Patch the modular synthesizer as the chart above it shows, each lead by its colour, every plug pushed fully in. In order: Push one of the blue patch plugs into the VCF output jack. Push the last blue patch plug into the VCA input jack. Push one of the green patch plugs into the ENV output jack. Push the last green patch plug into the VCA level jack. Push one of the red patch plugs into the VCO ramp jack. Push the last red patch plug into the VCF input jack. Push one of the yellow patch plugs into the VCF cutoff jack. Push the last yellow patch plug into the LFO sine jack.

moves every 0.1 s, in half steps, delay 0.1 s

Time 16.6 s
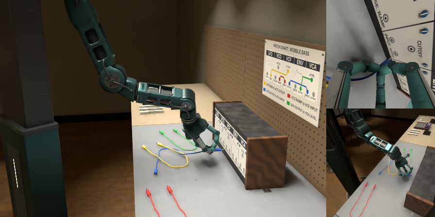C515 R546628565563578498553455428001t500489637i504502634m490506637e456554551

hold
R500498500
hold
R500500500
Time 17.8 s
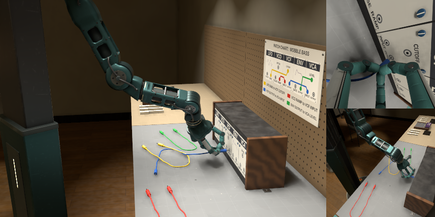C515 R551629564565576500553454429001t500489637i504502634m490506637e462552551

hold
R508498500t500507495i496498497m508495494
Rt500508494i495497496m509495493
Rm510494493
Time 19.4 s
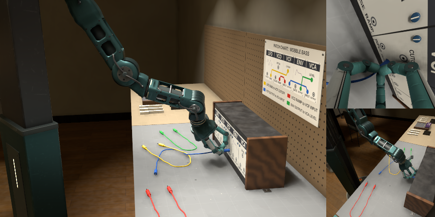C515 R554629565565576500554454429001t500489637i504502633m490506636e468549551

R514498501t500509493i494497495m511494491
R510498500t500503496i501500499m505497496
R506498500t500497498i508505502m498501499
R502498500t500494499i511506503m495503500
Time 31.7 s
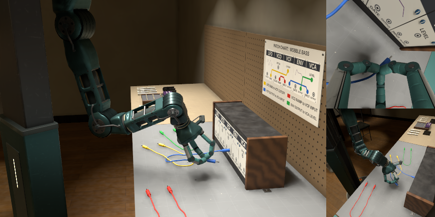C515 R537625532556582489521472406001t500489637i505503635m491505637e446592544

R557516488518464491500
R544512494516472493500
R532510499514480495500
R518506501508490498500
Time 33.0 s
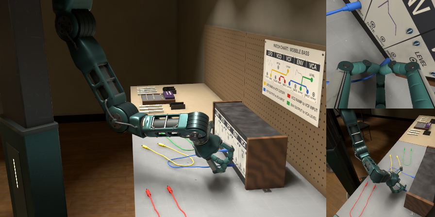C515 R552629531563575521549483414001t500490637i505503635m491505637e464584532

R508504498
R508506498
R510504500
R510500502
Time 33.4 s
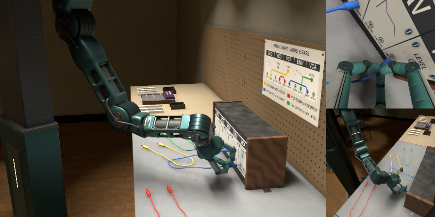C515 R553630531563574522550482415001t500490637i505503635m491505637e466583532

R512496503
hold
R506500500t500506496i495497497m509495494
Rt500507495i494496496m510494493
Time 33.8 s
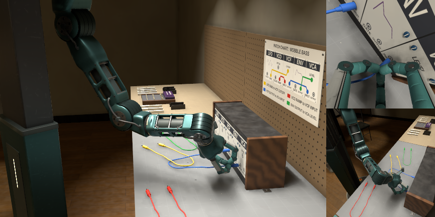C515 R555629531563574522550482415001t500490637i505503634m491505637e467582531

Ri493496495
Rt500509494i492495494m511493491
R508498500t500509493i491495493m513493490
R514498501t500510493
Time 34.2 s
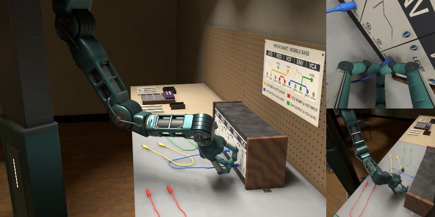C515 R555629531563574522550482415001t500490637i505503635m491505637e468582531

R518500501
R520498501
R524498503
R524500503
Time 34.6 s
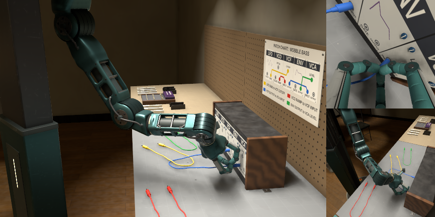C515 R557629531563575522550483415001t500490637i504503634m491505637e469581531

hold
hold
R514500503
R510500500t500506495i496497496m509495492
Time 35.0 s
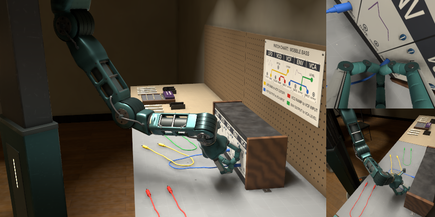C515 R557629531563575522550483415001t500490637i504502634m491505637e471580531

R506500500t500499498i504502501m501499497
R502500500t500494499i510506502m495503499
R498498500t500494500i511506503m494503500
R494500500t500494501i511506504m494503501
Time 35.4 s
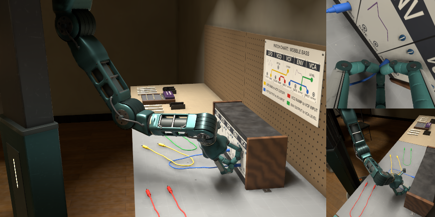C515 R558629531563574521550482415008t500486636i509505634m489507636e470580531

R492500500t500498501i505503502m497501501
R492498500i504502502
R494498500
Ri499500500
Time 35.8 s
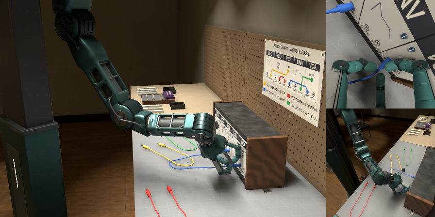C515 R556629531563574522550482415019t500483637i516509637m485509637e468581531

hold
hold
R481490513498494496500t500495500i504502500m496502500
R465480530496486492500
R455478558495480488500
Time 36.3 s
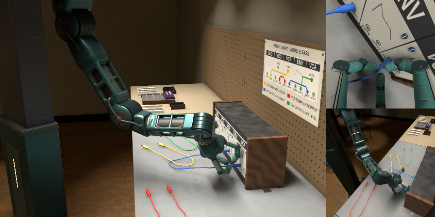C515 R555628532564574522551481416020t500482637i516509637m484509637e467582532

R454478582493476486500
R456482602493472488500
R457486616493468488500
R459490622492466490500
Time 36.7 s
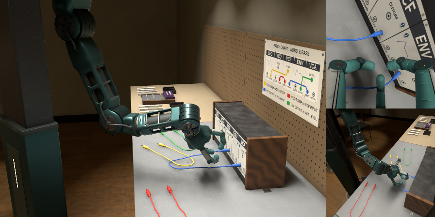C515 R545623548566569530562472427028t500478637i519511637m481511637e456588540

R461492622494466492500
R465494623496466494500
R467498623496464494500
R467500625496464496500
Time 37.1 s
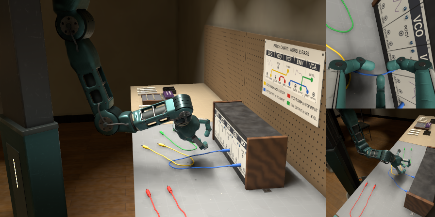C515 R536621575562567542576464446028t500478637i519511637m481511637e450591548

R469502625496462500500
R471504625496462502500
R471506625496464504500
R471510623494464506500
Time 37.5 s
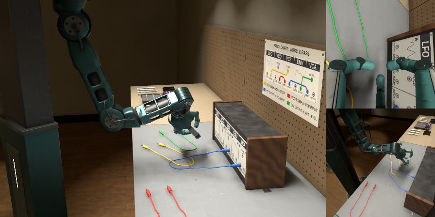C515 R529622603549568555587461470028t500478637i519511637m481511637e453590555

R471512625490464508500
R473516625485466511500
R473520621481468515500
R473522607477472517500
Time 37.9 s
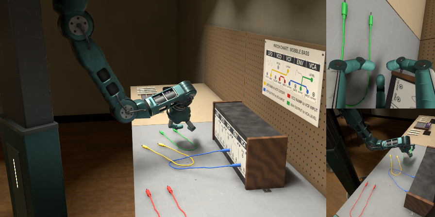C515 R522625630530575560594465497028t500478637i519511637m481511637e463585567

R476522589475476515500
R477526563480484507500
R480526539486492499500
R487518517
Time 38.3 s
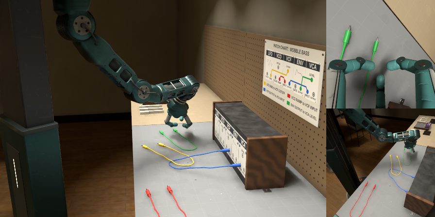C515 R517630650512586550595476518028t500478637i520511637m481511637e474572585

hold
hold
hold
hold
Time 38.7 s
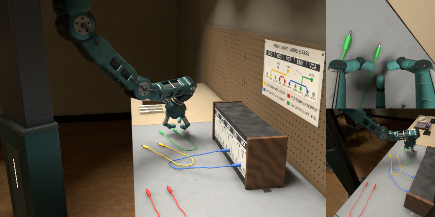C515 R515633652513587548595475520028t500478637i520511637m481511637e473570587

hold
R495510512498500500500
R491520522
R491524524
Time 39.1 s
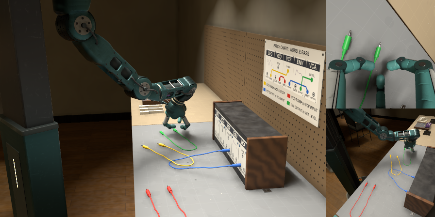C515 R515634653512587547595476520028t500478637i520511637m481511637e474570588

R493526520
R495526516500498500500
R497522512
R498516506
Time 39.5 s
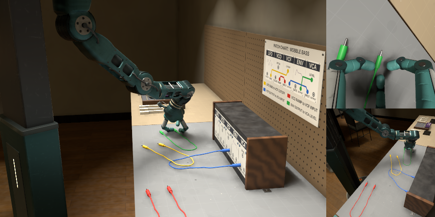C515 R513639658512587547595476521028t500478637i520511637m481511637e475566592

R498510502t500504500i497498500m503498500
R498508498t500502499i498499498m502499499
Rt500504498i495497496m505497497
R498508496t500505497i492495495m508495495
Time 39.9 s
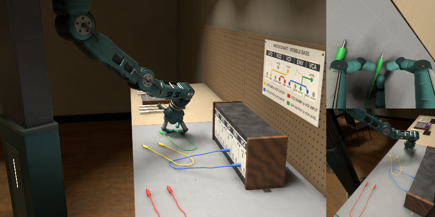C515 R513641658512587547595475521024t500480636i518510637m483510636e476563594

R498508494t500506497i492495495m508495495
Ri494497497m506497497
Rt500504499i496498499m504498499
Rt500504499
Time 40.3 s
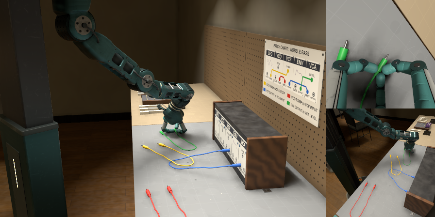C515 R512642658512587547595476521010t500485633i510506631m489506632e476564593

Rt500504499m503498499
Rt500505499i498499501m504498499
Rt500505498
R500500500t500505498i498498501m504497499
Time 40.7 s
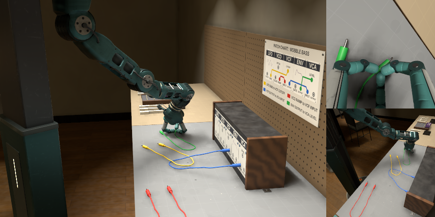C515 R512642658512587547595476521006t500486634i508505631m491505633e476564593

R500494498t500506498i497498500m505497498
R500486498t500506497
R500478498t500504498i500500501m504498498
R500472498t500504498i500500501
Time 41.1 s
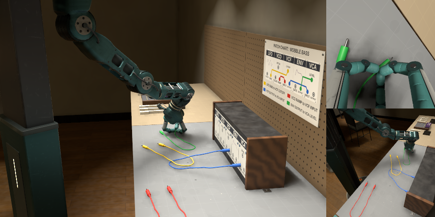C515 R512640657512588547595476521003t500488635i506503631m490506635e475566592

R498472496m505497497
R498478496
R500484498
hold
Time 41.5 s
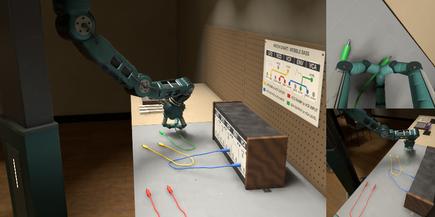C515 R512635657512587547595476521003t500489635i506503632m491505635e473569590

hold
hold
hold
hold
hold
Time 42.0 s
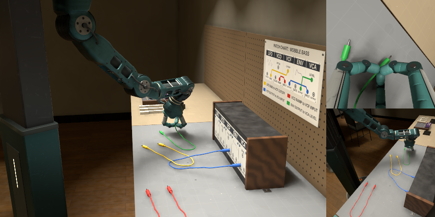C515 R512634657512587547595476521003t500489635i506503632m491505635e473569590

hold
hold
hold
hold
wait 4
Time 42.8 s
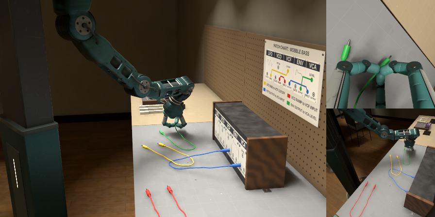C515 R512634657512587547595476521003t500489635i506503632m491505635e473569590

hold
hold
hold
hold
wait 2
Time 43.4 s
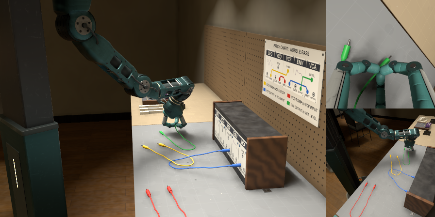C515 R512634657512587547595476521003t500489635i506503632m491505635e473569590

hold
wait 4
R507484486504500498500
R513470467510502496500
R517470439517508489500
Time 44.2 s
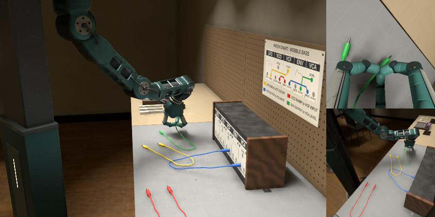C515 R513631655513586549595474520003t500489635i506504632m491505635e473570589

R518472415519514483500t500505498i498499500m506497496
R519476395517522479500t500505497i497498499m507496495
R521478387513530479500t500506496i496498498m508495494
R523484383509536480500t500506496i496498498
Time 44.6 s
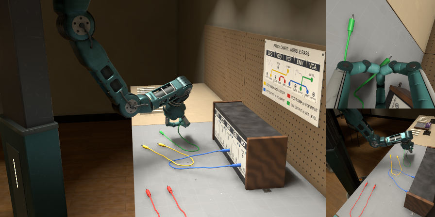C515 R518625636530577556592461504002t500489636i506503633m491505636e463583573

R525488383505540484500
R525492383503542488500
R527494385500542490500
R527496385498542494500
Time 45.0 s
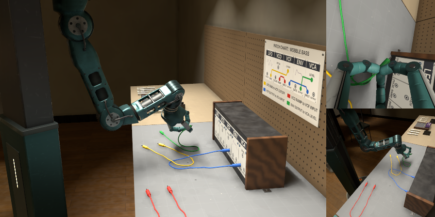C515 R524623610554571546584451476002t500490636i505503633m491505636e449591559

R527498385498542496500
R529500385496544498500
R529504385496544500500
R531506387498544502500
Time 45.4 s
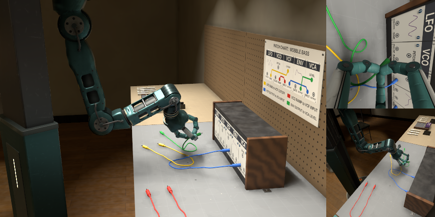C515 R530622584567570526571449452002t500490636i505503633m491505636e442593553

R535508387498544504500
R539510390496542506500
R543512392498540506500t500504498i498499500m506496496
R544514404500536506500t500505497i497499499m507496495
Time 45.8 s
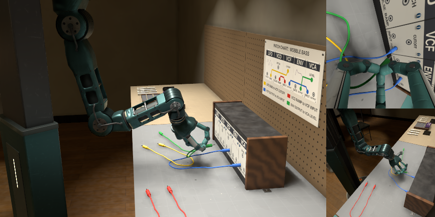C515 R538624559569572503555450433002t500490636i505503633m491505636e444593550

R545516422500530506500
R544514448500522506500t500506497i497498498m508495495
R537512472500512506500t500506496i496498497m509495494
R522506489i496498498m508495494
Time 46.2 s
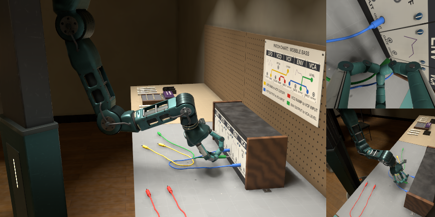C515 R548627544565575490543453423001t500490636i505503633m491505637e453590546

Rt500505497i497498499m507496495
hold
R498500500
hold
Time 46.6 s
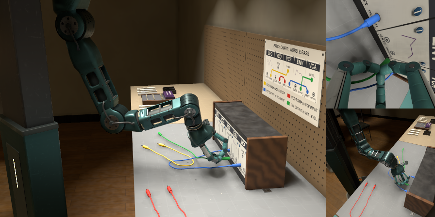C515 R549628543564576489542453423001t500490637i505503634m491505637e456589546

hold
hold
hold
hold
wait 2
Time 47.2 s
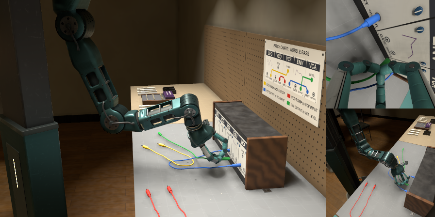C515 R549628543564576489543453423001t500490637i505503634m491505637e456589546

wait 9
R502502500500496498500
R506502500500492494500
R508504500502490494500
R506504500502490494500
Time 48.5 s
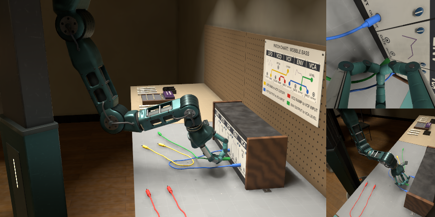C515 R550628543566575491544452424001t500490637i505503634m491505637e456589545

R508502498
R508504496
R508504496
R508504498
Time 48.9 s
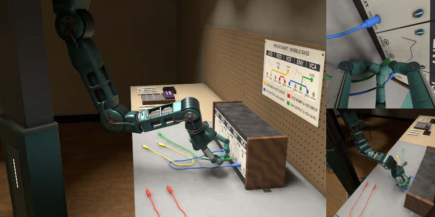C515 R552629543568573495546452425001t500490637i505503634m491505637e456589545

R510500500
R512498503
hold
Rt500506496i496498498m508495494
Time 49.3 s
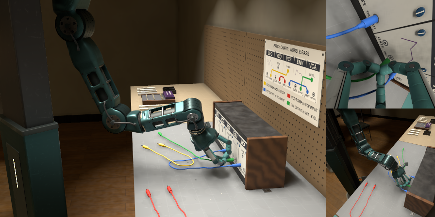C515 R553630543568573495546452425001t500490637i505503634m491505637e458588544

R506498500t500507495i495497497m509495493
Rt500508495i495497496m510494492
hold
hold
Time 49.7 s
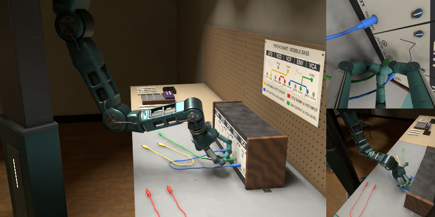C515 R554629543568573495546452425001t500490637i505503634m491505637e459588544

hold
Rt500507495i496498497m509495493
Rt500506496i497498498m508496495
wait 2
R506502500i496498497m509495493
